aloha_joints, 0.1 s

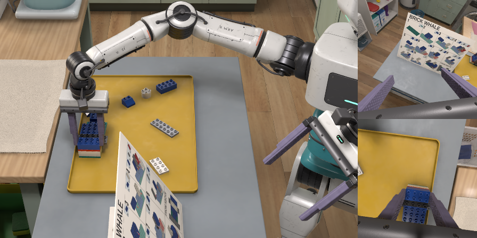R joints -42 111 14 54 -60 77 -57, 388 -690 60, -1 -1 -100, 47 -88 0, 62. L joints 108 21 -75 86 96 -73 43, 541 -53 323, 38 -53 -76, -51 -81 30, 128. Torso joints 342. Base. Camera 1401 172 1185, -68 -38 -62, -49 87 1
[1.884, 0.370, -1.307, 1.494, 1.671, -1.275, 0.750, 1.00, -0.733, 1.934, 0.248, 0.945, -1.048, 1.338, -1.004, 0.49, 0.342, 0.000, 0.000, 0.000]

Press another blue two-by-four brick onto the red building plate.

[1.884, 0.370, -1.308, 1.495, 1.670, -1.275, 0.751, 1.00, -0.745, 1.935, 0.256, 0.931, -1.035, 1.344, -1.015, 0.60, 0.342, 0.000, 0.000, 0.000]
